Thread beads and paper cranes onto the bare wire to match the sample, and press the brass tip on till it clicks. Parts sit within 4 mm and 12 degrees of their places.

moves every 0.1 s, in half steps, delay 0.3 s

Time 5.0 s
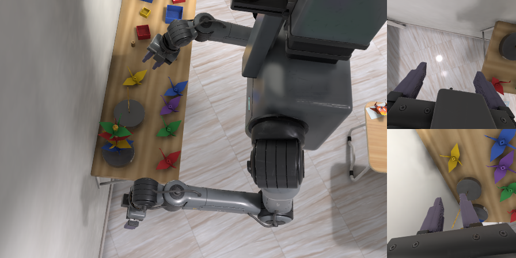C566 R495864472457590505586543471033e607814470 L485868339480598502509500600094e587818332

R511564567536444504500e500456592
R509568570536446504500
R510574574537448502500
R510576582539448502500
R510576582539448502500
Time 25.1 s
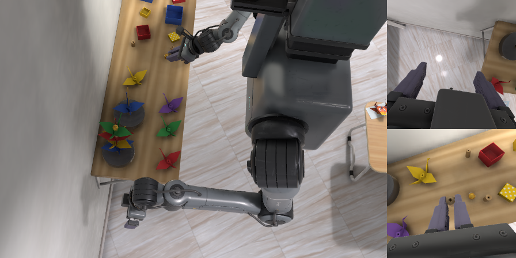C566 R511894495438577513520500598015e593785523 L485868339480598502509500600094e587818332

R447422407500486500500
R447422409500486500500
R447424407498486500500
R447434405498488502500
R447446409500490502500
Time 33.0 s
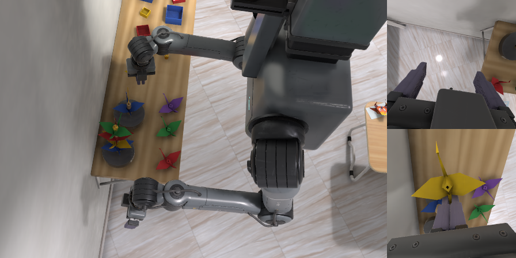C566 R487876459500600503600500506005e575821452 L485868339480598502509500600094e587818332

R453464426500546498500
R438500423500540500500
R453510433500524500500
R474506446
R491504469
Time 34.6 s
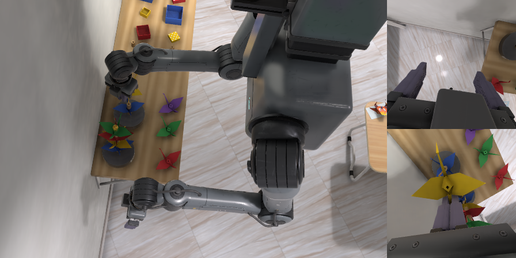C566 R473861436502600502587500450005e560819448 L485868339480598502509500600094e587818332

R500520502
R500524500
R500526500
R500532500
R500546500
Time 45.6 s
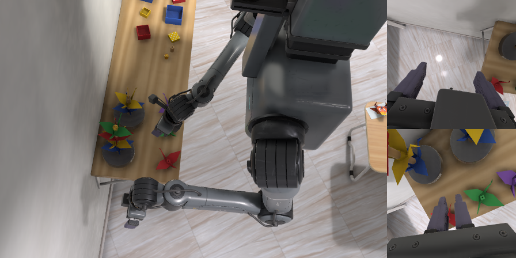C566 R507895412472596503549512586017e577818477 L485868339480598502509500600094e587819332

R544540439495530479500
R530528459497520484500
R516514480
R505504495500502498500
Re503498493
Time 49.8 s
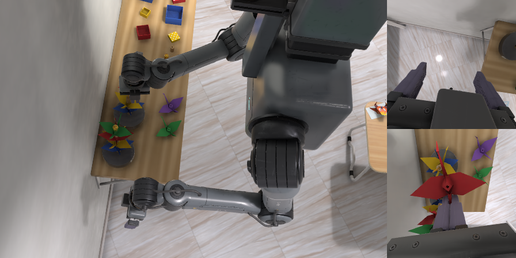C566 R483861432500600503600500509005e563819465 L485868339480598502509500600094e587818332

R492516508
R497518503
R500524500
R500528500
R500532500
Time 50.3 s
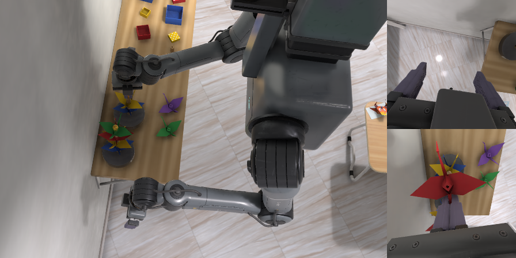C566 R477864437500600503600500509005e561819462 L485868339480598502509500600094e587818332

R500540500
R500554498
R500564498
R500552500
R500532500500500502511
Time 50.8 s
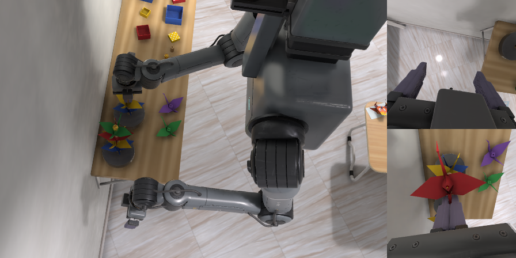C566 R477873437500600503600500509005e563820457 L485868339480598502509500600094e587818332

R500516502
hold
hold
hold
hold
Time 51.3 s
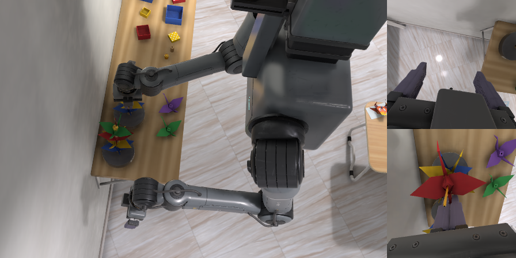C566 R477884437499600503600500509005e564820454 L485868339480598502509500600094e587818332

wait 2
R500468500
R500432500500500500516
R501404504e484496547
R506398511500496500500
R522430544504482507500
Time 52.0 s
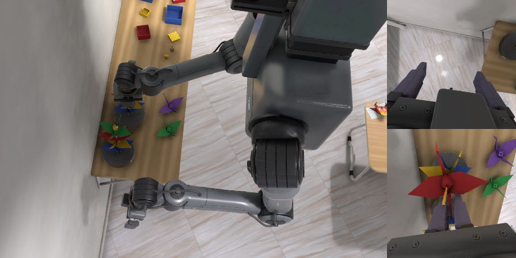C566 R478879437499600503600500509016e564820457 L485868339480598502509500600094e587818332

R542478579505470515500
R556520596505468515500
R556544596507470513500
R551554593516466515500
R549560594522460518500
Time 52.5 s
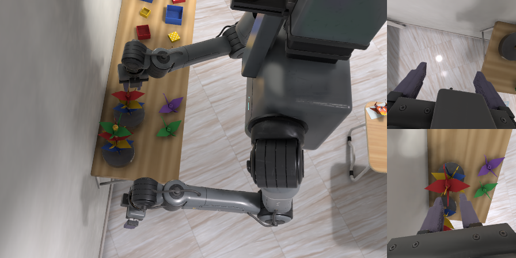C566 R484862449491599505597508524032e577820469 L485868339480598502509500600094e587818332

R548562596524458517500e596484463
R547564592524462517500e585480451
R546566590522464518500e570478464
R548566590520466516500e558478492
R550566589519466514500e547480520
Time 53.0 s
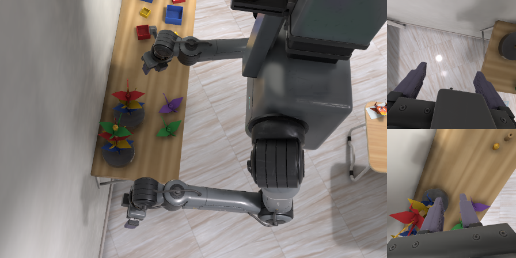C566 R498878475473595515581513558032e604817460 L485868339480598502509500600094e587818332

R548566588519466514500e538480543
R548566588518468515500e530480555
R547564586518468515500e520480561
R547562584518468515500e510482563
R544556578517470513500e501478578
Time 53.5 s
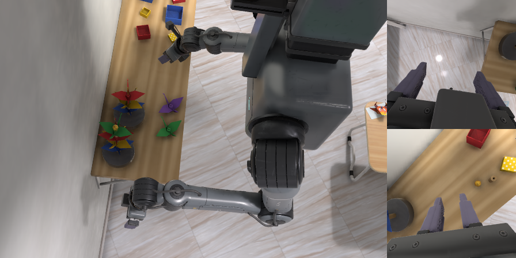C566 R511896500454587521556509583032e616811466 L485868339480598502509500600094e587819332

R534544562515476511500e495482569
R524530544510482508500e489492541
R510516518
R503506505
hold
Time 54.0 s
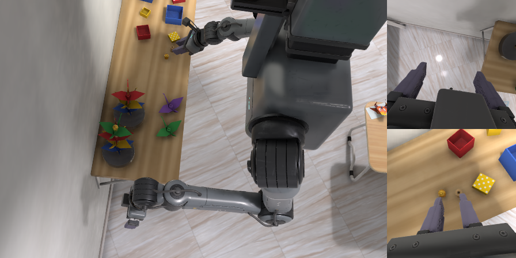C566 R522911520440577519531501595032e615807483 L485869339480598502509500600094e587819332

hold
R486516501
R472534504502500500500e458516513
R469532507e455512520
R479524509500500500480e466508514
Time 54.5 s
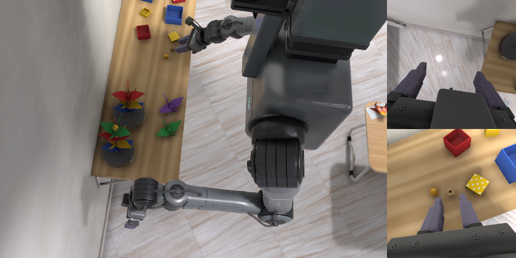C566 R523912522439577518529500596032e613807483 L485868339480598502509500600094e587818332

R491514504
R494506499
R498502500
hold
hold
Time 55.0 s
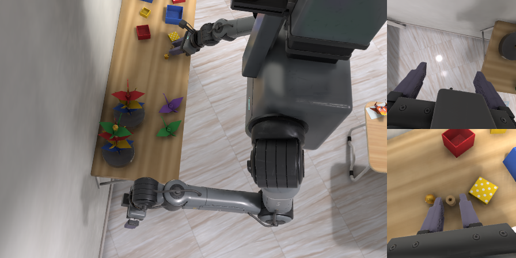C566 R517919523439577519529500596032e605810486 L485868339480598502509500600094e587818332

hold
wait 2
R499470496
R495438487
R484422463500496500500
R469420433500490500500e543482493
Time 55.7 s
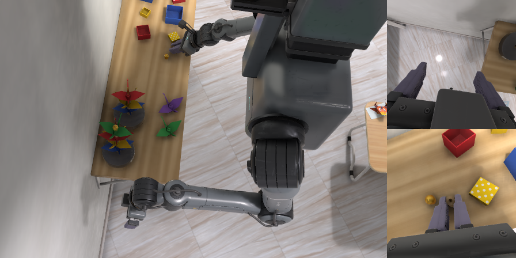C566 R517917523439577519529500596015e607809487 L485868339479598502509500600094e587819332

R461426414500488500500e534488486
R460430409500488500500e521494485
R459432407500488500500e514496487
R458432409498488500500e507500486
R457434407498488500500e501506485
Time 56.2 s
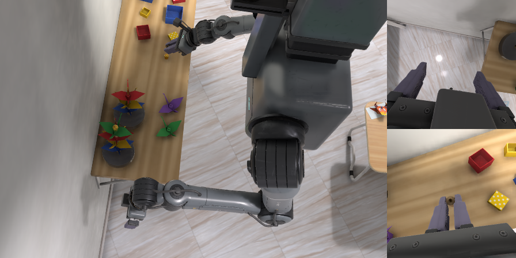C566 R509896505438577514521499598015e618804485 L485868339480598502509500600094e587819332

R460434409500488500500e494506493
R460432409500488500500e485502518
R458432409500488500500e476506524
R457432407500488502500e463508528
R459434405498488502500e449508540
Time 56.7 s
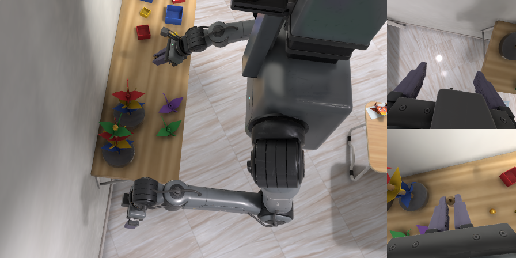C566 R498877479437577506510500599015e618805484 L485868338480598502509500600094e587818332

R457444405498490500500e434512535
R458456409500492500500e422516527
R467474423e427514520
R478490445500498500500e443512512
R488498474e470508504
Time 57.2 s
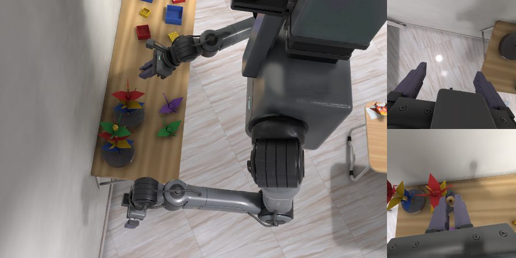C566 R486861454436577500500500600015e602808492 L485868339479598502509500600094e587818332

R496500493e492502502
hold
hold
R477502499e477504505
R459504499e457506507
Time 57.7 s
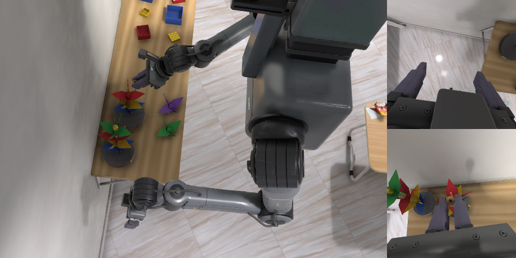C566 R483859446436577500499500600015e594810494 L485868339480598502509500600094e587818332

R463506500e466504503
R485514499
R500520498
R500522500
R500526500
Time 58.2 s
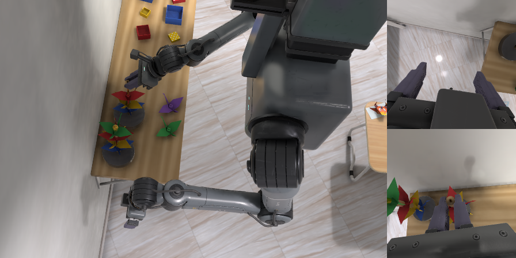C566 R476861446436577500499500600015e588811494 L485868339480598502509500600094e587818332

R500532500
R500542500
R500548500
R500542500
R500530500500500500513e501506487
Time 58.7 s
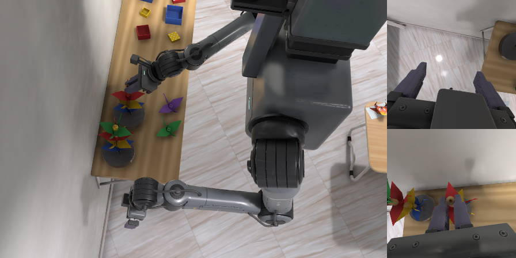C566 R477870446436577500499500600015e587811493 L485868339480598502509500600094e587818332

R500516500
R500506500
hold
hold
hold
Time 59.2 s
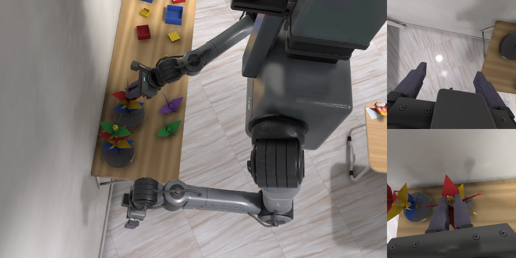C566 R477877446436577500499500600016e587812491 L485868339480598502509500600094e587818332

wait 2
R524478499498502500500
R554462492497506497489
R588490479487522480500
R604526463479540468500e551510454
R610554449475546462500e551516432
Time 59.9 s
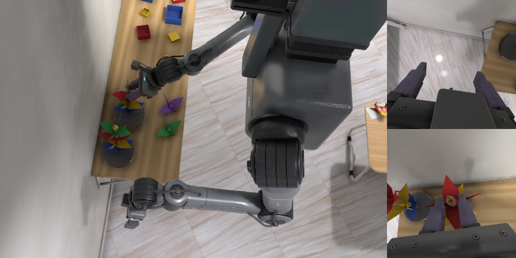C566 R480874446436577500501501600028e591811493 L485868339479598502509500600094e587818332

R605568446475548460500e545516423
R584576453481550461500e523520417
R565580459486552462500e503522411
R551582460490554463500e489520404
R543582464492552465500
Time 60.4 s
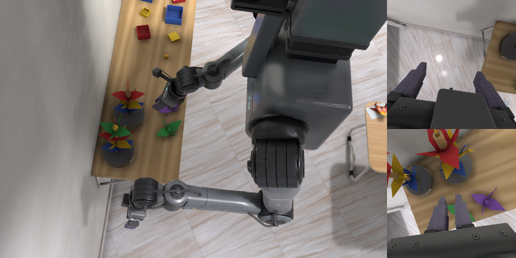C566 R507884435463593502540514590017e602815476 L485868339480598502509500600094e587819332

R532568468494540471500
R520550477496528480500
R510526490498514490500
R503506497499504496500
hold
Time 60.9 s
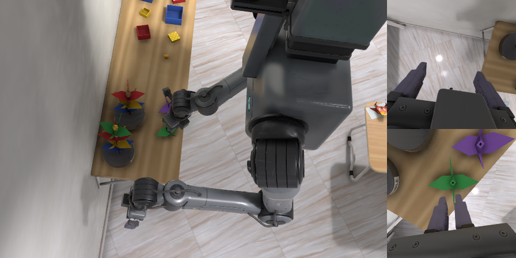C566 R519905425495600503578502563017e598818453 L485868338479598502509500600094e587818332

hold
R498522500
R498544500502500502500
R500550500
R500546500
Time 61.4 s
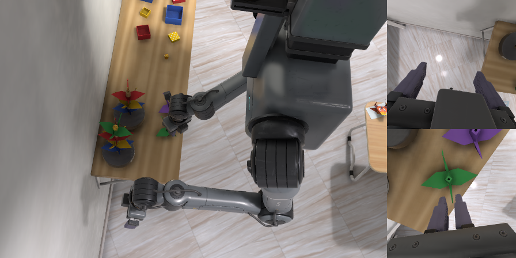C566 R520908424498600502580500559017e597818451 L485868339480598502509500600094e587818332

R502536500e491500479
R500524500498500500489
R500514500
R500508502
hold
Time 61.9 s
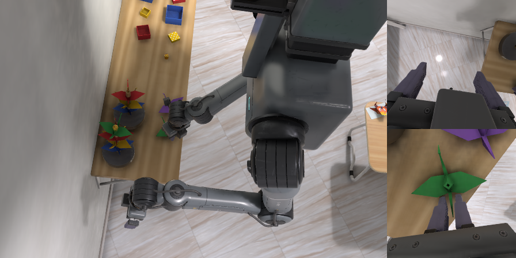C566 R520920424498600503581500559017e594819446 L485868339480598502509500600094e587818332

hold
hold
hold
hold
R496466501
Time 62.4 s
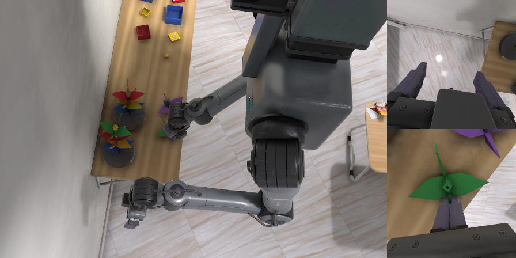C566 R520921424498600503581500559005e594819446 L485868339480598502509500600094e587818332

R492430502502504500500
R480404504500526500500
R467390507500550500500
R457382507500562500500
R453384508500566498500
R451394509500568498500
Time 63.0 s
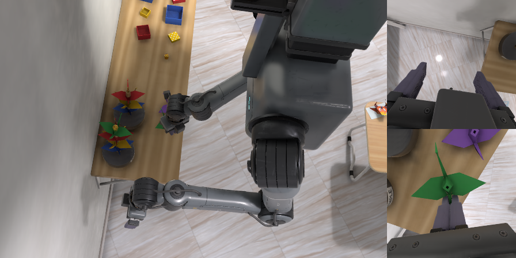C566 R516902425498600503590501543005e595819452 L485868339480598502509500600094e587818332

R449402509500566498500e385496580
R439408509500554498500e382486567
R424414510500542498500e389480543
R406430512500534500500e400482510
R396450512500526500500e414484482
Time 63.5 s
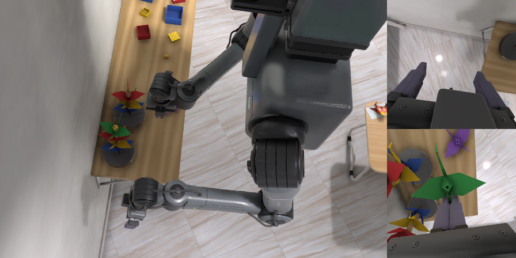C566 R502873427500600503599501486005e569819472 L485868339479598502509500600094e587818332

R412472509500516498500
R438488507
R468498505500500500500
hold
hold
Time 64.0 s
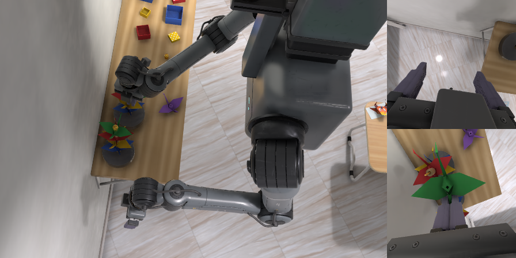C566 R479861430502600503594500466005e549815468 L485868339479598502509500600094e587819332

hold
R491500523
R482502541
R482508539
R489512525
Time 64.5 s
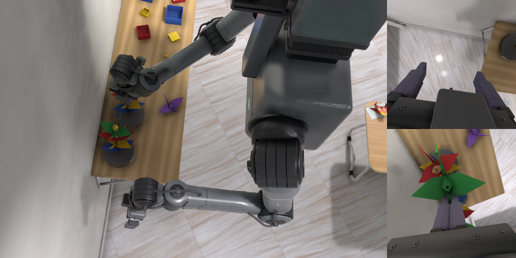C566 R477861432501600503594500466005e549815468 L485868338480598502509500600094e587819332

R496516511
R499520504
R500526500
R500528498
R500530500
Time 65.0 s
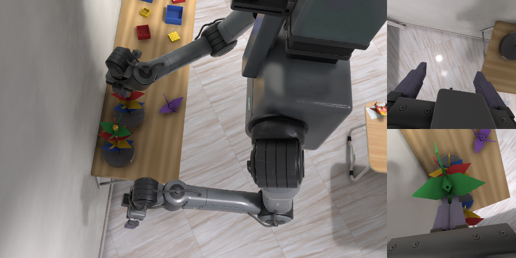C566 R474865438501600503594500466005e550816465 L485868339480598502509500600094e587819332

R500526500500500502511
R500516500
R500504500500500500500
hold
hold
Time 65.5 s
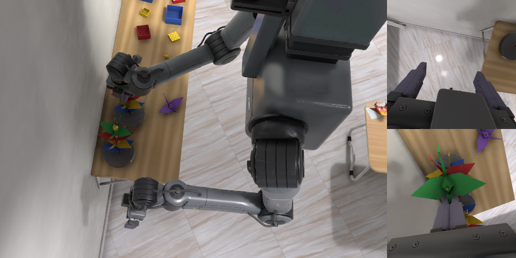C566 R474872438501600503594500466005e553817459 L485868339480598502509500600094e587819332

hold
hold
hold
R500464502e481490535
R506430507500500500520
R534428534500494500500
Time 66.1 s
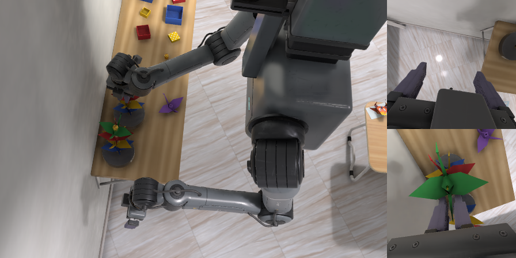C566 R474871438501600503594500466016e553817459 L485868339480598502509500600094e587819332

R570450560500488498500e560500589
R584490584498486498500e592506566
R574526596498486498500
R558552598498482500500
R548568598498476500500
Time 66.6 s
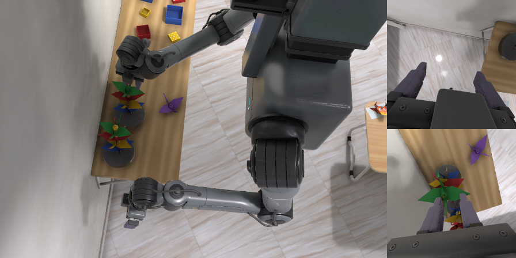C566 R486858450501600503596500473036e561816480 L485869339480598502509500600094e587818332

R542578597500476500500
R534582599502478500500
R532586599502480500500
R533588597500482500500e495504395
R537590594500482500500e486500425
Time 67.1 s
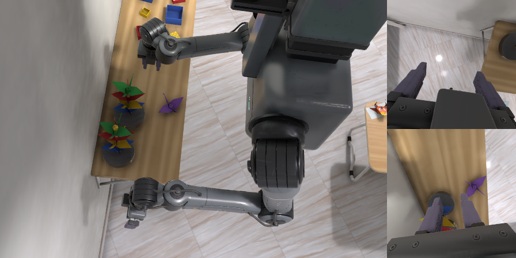C566 R498876477500600501600500492036e580820465 L485868339480598502509500600094e587818332

R537590594500480500500e479500468
R531588594500482502500e477500505
R527582588500484502500e476500530
R523564569500486502500e480500539
R515546548500490502500
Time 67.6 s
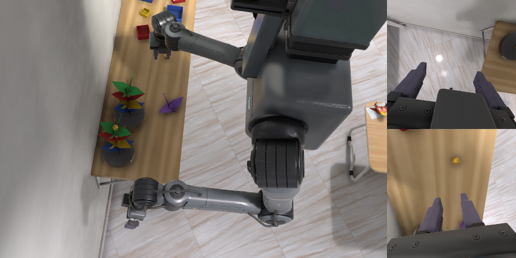C566 R508901503501600500600499510036e575821450 L485868339479598502509500600094e587819332

R507524525
R502506508500498500500
hold
hold
R500524498
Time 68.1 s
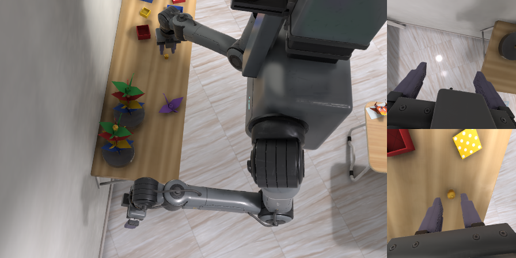C566 R511911515500600500598500518036e572821457 L485868339480598502509500600094e587818332

R500546498500500502500
R500544498
R500532500502502500464
R500520502
R500508502500500500500
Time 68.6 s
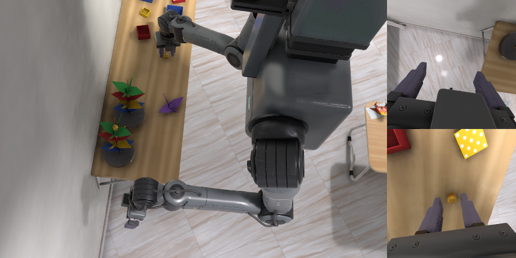C566 R511918514500600500598500518036e569820459 L485868339480598502509500600094e587818332

R502502500
hold
hold
hold
hold
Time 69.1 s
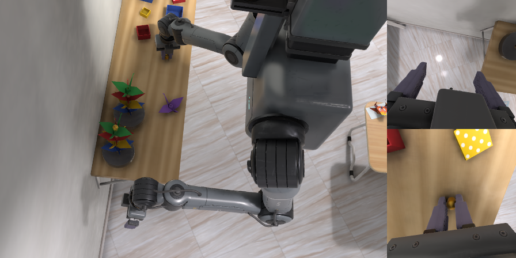C566 R511921514500600500598500518018e568820461 L485868339480598502509500600094e587818332

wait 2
R499466496
R497430486500502500500
R495408460500508500500
R494402434500516500500
R492402416500520500500
R491404412498522498500
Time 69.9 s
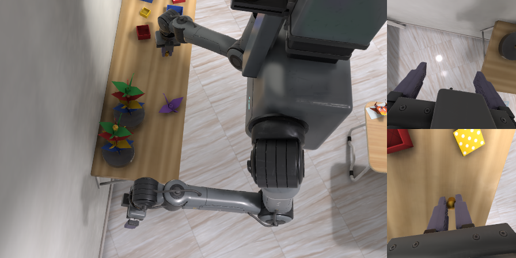C566 R511908511500600501599500515018e575821454 L485868339480598502509500600094e587818332

R489404410498522498500
R487404411500522500500
R486406407498522500500e540496551
R481408406498524498500e519498569
R469414404498524498500e490498576
